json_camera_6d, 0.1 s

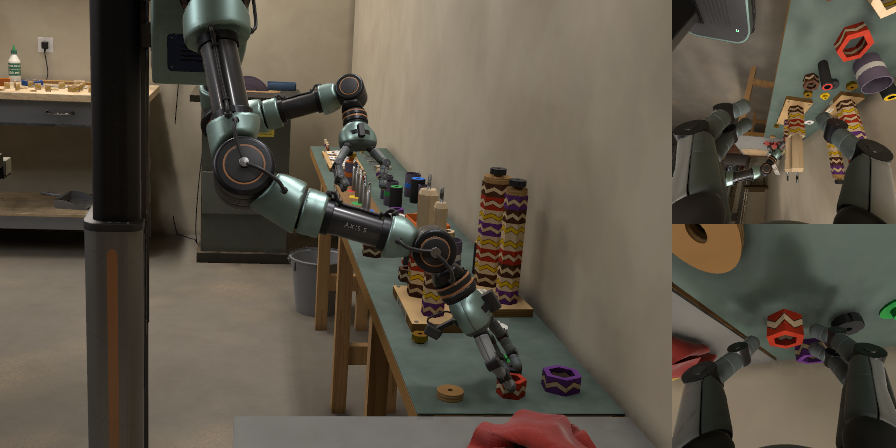R 274 236 1415, 52 85 10, 20 -23 95, 55, tips 0 -36 145, 12 36 147, -12 36 146. L 63 -94 2040, 11 93 -34, 97 -2 26, 72, tips 0 45 145, 12 -44 147, -12 -44 147. Base. Camera 594, 5 -97 -24
{"right": {"position": [0.274, 0.236, 1.415], "rotation": [-0.829, 0.480, 0.289, 0.199, -0.230, 0.953], "gripper": 0.055, "thumb": [0.000, -0.036, 0.145], "index": [0.012, 0.036, 0.147], "middle": [-0.012, 0.036, 0.146]}, "left": {"position": [0.063, -0.094, 2.040], "rotation": [-0.235, 0.356, 0.904, 0.966, -0.019, 0.258], "gripper": 0.072, "thumb": [0.000, 0.045, 0.145], "index": [0.012, -0.044, 0.147], "middle": [-0.012, -0.044, 0.147]}, "base": [0.000, 0.000, 0.000]}

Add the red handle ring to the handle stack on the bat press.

{"right": {"position": [0.276, 0.248, 1.418], "rotation": [-0.828, 0.481, 0.289, 0.203, -0.225, 0.953], "gripper": 0.055, "thumb": [0.000, -0.036, 0.145], "index": [0.012, 0.036, 0.147], "middle": [-0.012, 0.036, 0.146]}, "left": {"position": [0.062, -0.094, 2.041], "rotation": [-0.235, 0.358, 0.904, 0.966, -0.019, 0.258], "gripper": 0.073, "thumb": [0.000, 0.046, 0.145], "index": [0.012, -0.045, 0.147], "middle": [-0.012, -0.044, 0.147]}, "base": [0.000, 0.000, 0.000]}
